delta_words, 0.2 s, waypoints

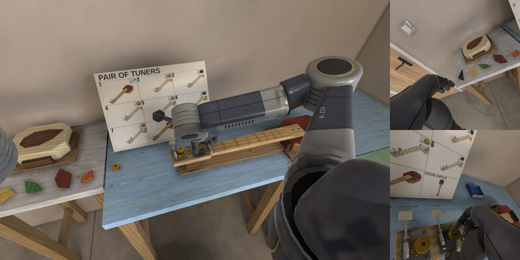R 19 472 414, 0 100 -1, 44 1 90, 9, tips 18 30 106, 18 64 108, 6 43 67, -10 40 59, -21 40 53. L -537 303 43, 0 100 0, 53 0 -85, 96, tips 15 12 123, 21 -106 124, 4 -106 125, -13 -107 122, -28 -104 102. Base. Camera 1371, 0 69 73, 100 0 0

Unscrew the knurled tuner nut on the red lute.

R away 2 ccw 46 close 9t500505498i501492497m500500497r500501497l500501498 L right 0 tipaway 0 B500499500
